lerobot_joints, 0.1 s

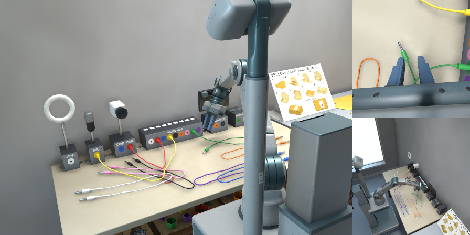R joints 26 41 10 77 19 79 -127, 604 -99 115, -11 48 -87, 97 23 1, 23. Torso joints 420. Base. Camera -633 593 703, 86 -37 -35, -41 -91 -6
{"j1.pos": 26.1, "j2.pos": 40.9, "j3.pos": 10.0, "j4.pos": 76.6, "j5.pos": 19.0, "j6.pos": 79.1, "j7.pos": -127.1, "grip.pos": 21, "t1.pos": 420.0, "forward.pos": 0.0, "left.pos": 0.0, "turn_left.pos": 0.0}

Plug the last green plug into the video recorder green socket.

{"j1.pos": 24.7, "j2.pos": 42.3, "j3.pos": 10.2, "j4.pos": 74.5, "j5.pos": 14.8, "j6.pos": 83.7, "j7.pos": -135.4, "grip.pos": 21, "t1.pos": 419.3, "forward.pos": 0.1, "left.pos": 0.0, "turn_left.pos": 0.0}
